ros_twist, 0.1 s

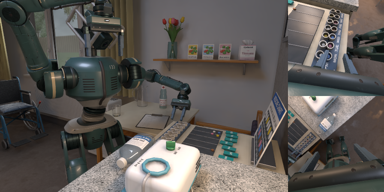R 347 -64 1284, 0 0 -100, 0 -100 0, 110. L 234 412 908, 32 -62 -71, -90 -44 -3, 46. Base. Camera 999 -333 1287, -81 54 -23, 56 83 0

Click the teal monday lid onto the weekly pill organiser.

right_twist: {linear: {x: 0.000, y: 0.000, z: 0.000}, angular: {x: 0.00, y: 0.00, z: 0.00}}
right_gripper: {position: 0.110}
left_twist: {linear: {x: 0.047, y: 0.026, z: -0.001}, angular: {x: -0.03, y: -0.03, z: 0.00}}
left_gripper: {position: 0.046}
cmd_vel: {linear: {x: 0.000, y: 0.000}, angular: {z: 0.00}}
